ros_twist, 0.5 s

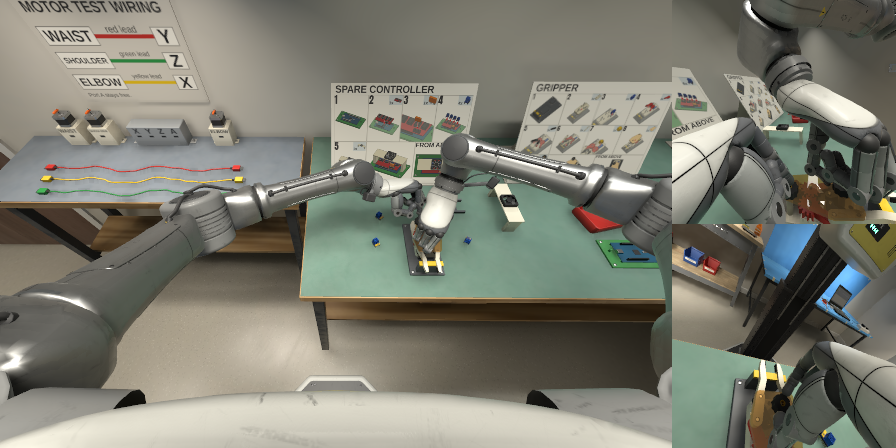R 496 -240 917, -4 1 -100, -87 49 4, 11, tips 16 30 122, 18 69 124, 7 47 80, -11 44 71. L 568 -224 930, -39 -51 -76, -48 82 -31, 0, tips 23 -48 87, 18 -54 135, 7 -47 80, -11 -43 71. Base. Head 0 55. Camera 126 0 1530, 57 0 -82, 0 -100 0

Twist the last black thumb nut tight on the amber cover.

right_twist: {linear: {x: 0.002, y: -0.003, z: -0.003}, angular: {x: 0.00, y: -0.01, z: -1.72}}
right_gripper: {position: 0.000}
right_thumb: {thumb_x: 0.001, thumb_y: 0.017, thumb_z: -0.003}
right_index: {index_x: 0.001, index_y: -0.008, index_z: -0.004}
right_middle: {middle_x: 0.000, middle_y: 0.000, middle_z: -0.008}
right_ring: {ring_x: 0.000, ring_y: 0.000, ring_z: -0.006}
left_twist: {linear: {x: 0.000, y: -0.001, z: 0.000}, angular: {x: 0.00, y: 0.00, z: 0.00}}
left_gripper: {position: 0.000}
left_thumb: {thumb_x: 0.000, thumb_y: 0.000, thumb_z: 0.000}
left_index: {index_x: 0.000, index_y: 0.000, index_z: 0.000}
left_middle: {middle_x: 0.000, middle_y: 0.000, middle_z: 0.000}
left_ring: {ring_x: 0.000, ring_y: 0.000, ring_z: 0.000}
cmd_vel: {linear: {x: 0.000, y: 0.000}, angular: {z: 0.000}}
head: {pan: 0.00, tilt: 0.00}
